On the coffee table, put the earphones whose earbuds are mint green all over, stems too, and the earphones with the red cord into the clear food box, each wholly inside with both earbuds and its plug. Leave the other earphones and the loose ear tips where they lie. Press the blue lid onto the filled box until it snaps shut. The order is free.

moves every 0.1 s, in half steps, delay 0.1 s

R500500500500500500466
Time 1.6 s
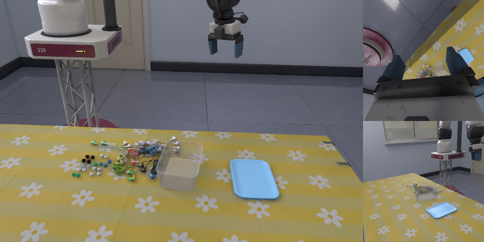C529 R541579508512599502577491437094e465393537

R495502495500504498500
R485506487499512496500
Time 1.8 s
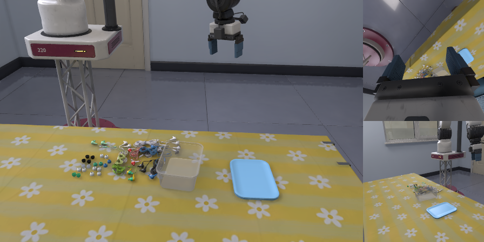C529 R541579507513599501577491437094e465393537

R470514474498524490500
R454524461496538484500
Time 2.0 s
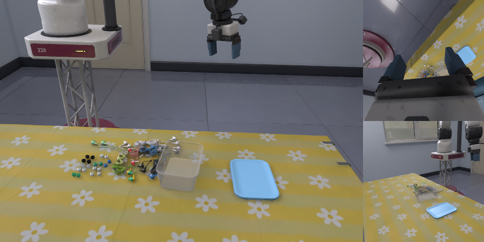C529 R539580505515599500573489432082e464393536

R447528457494544483500
R448526458495542485500
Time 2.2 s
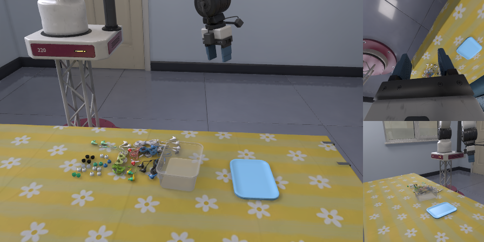C529 R534583501521598496561484422060e462393533

R452522461496540484500
R457522463497536486500
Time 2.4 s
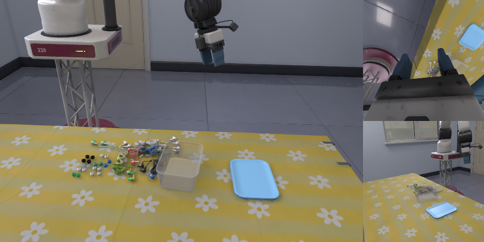C529 R527586495526596490543479412060e457396531

R460520468495532489500
R461518472495530489500
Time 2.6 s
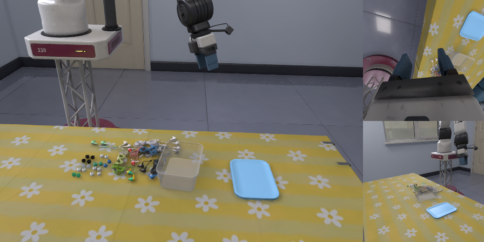C529 R523588491529595485531476408060e452399531

R460518470495530489500
R457520465495534487500
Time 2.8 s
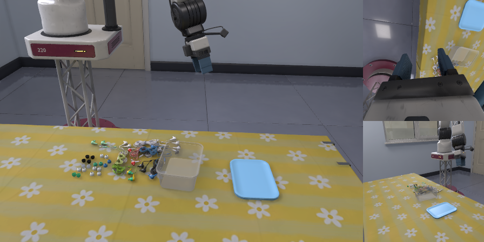C529 R520589489531593482523474406060e449400532

R452522461496538484500e441540511
R447524457496542482500e448536506
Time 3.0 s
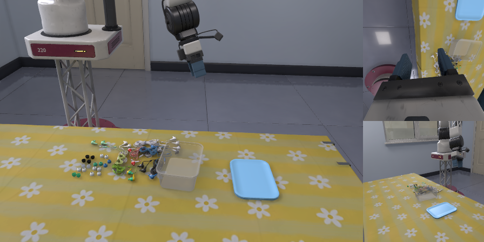C529 R515592485533592476509472404060e443404533

R440528450494548481500
R432530445494552481500
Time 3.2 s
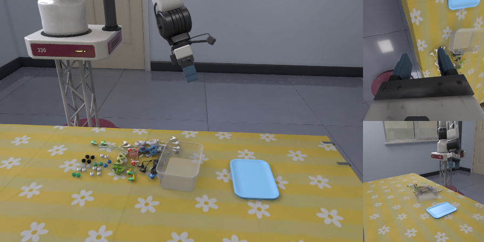C529 R510595480534589470491471405060e437408533

R428530444493554479500
R428532444493554479500
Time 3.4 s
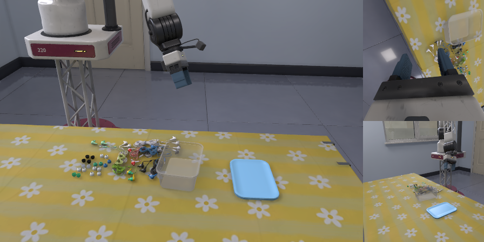C529 R502598474534586461470471409060e433412533

R429532446493554479500
R430532444493554479500
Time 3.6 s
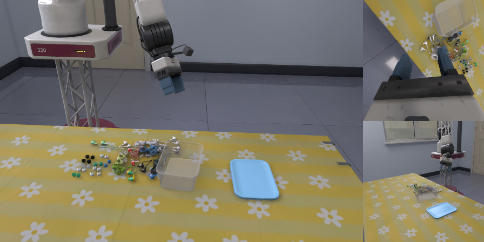C529 R495602468532582453450472418060e429417532

R428532444493554479500
R428532444493556479500
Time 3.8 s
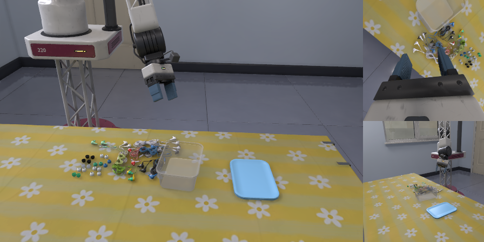C529 R487605461528579445433476430060e426421530

R427532447494556481500
R427532447494554481500e496532466
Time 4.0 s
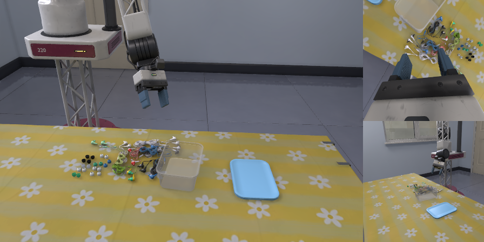C529 R479609455522576439418480446060e425425528

R427532447493554479500
R429532446493554479500e501532459
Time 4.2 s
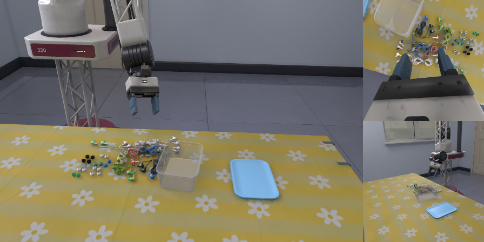C529 R471612449515573433408486464060e424429524

R431530450494552481500e512524446
R442526460496544484500e510520453
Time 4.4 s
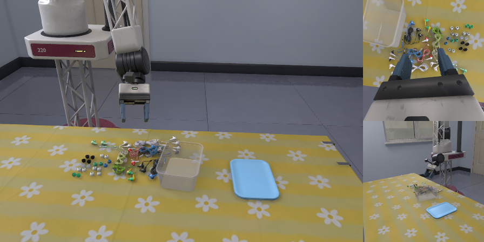C529 R464615444507571430402493483060e424432520

R460516470498530490500e502516471
R478510482497518495500e501510485
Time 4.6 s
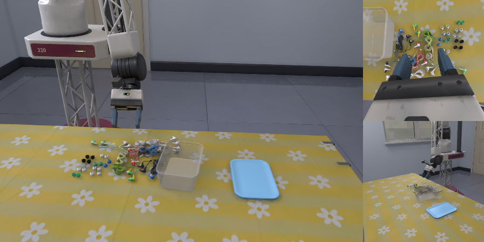C529 R458618440500570429400499498060e425435515

hold
hold
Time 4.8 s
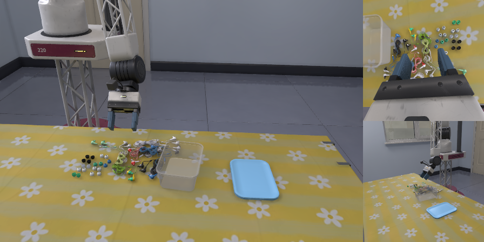C529 R456619438498569428400500503060e425436513

hold
hold
R500524480500500500470
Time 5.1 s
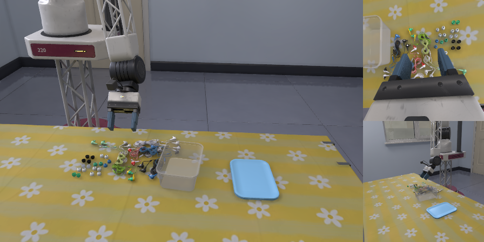C529 R456619438498569428400500503060e425436513

R498548462
R497556460
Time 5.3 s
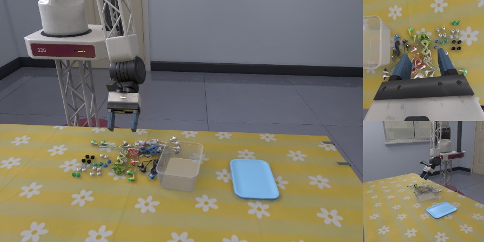C529 R456621436498569428400500504060e425438512

R500550465
R501544475
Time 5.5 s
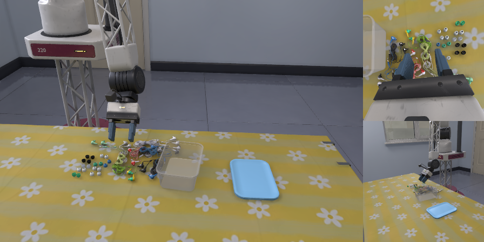C529 R456628431497569428400500504035e427446506

R501538485e515530468
R498528492e519518467
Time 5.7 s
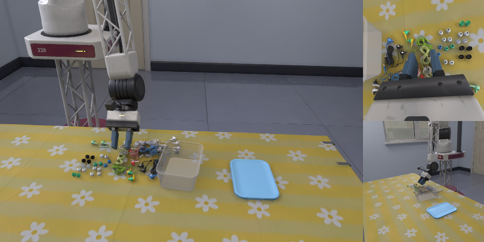C529 R456632429497569428400500504030e427449504

R499520496e515512474
R502510498e508506488
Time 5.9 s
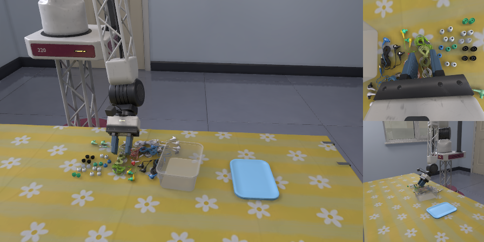C529 R456635428497569428400500503030e430451501

hold
hold
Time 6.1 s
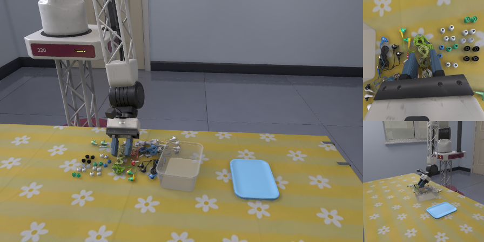C529 R456636428498569428400500503030e431452499

R500500500500500500470
hold
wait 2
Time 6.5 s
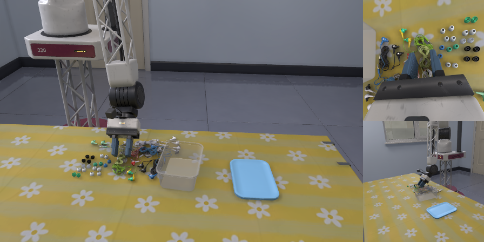C529 R456636428498569428400500503030e431452499

hold
hold
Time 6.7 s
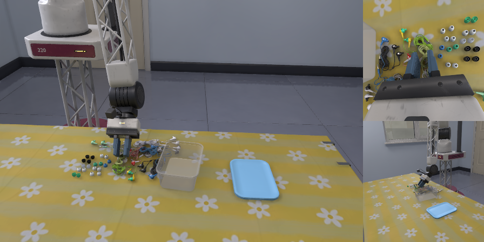C529 R456636428498569428400500503006e431452499

hold
hold
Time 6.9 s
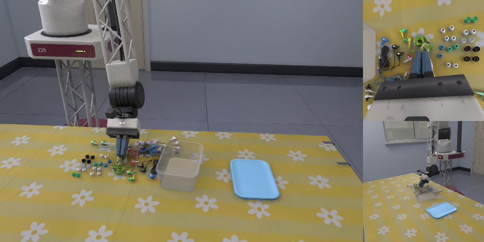C529 R456636428498569428400500503002e431452499

hold
hold
R495478503
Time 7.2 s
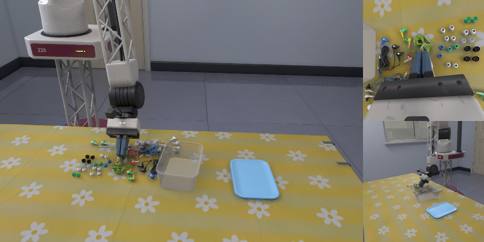C529 R456636428498569428400500503002e431452499

R492454508
R490440510
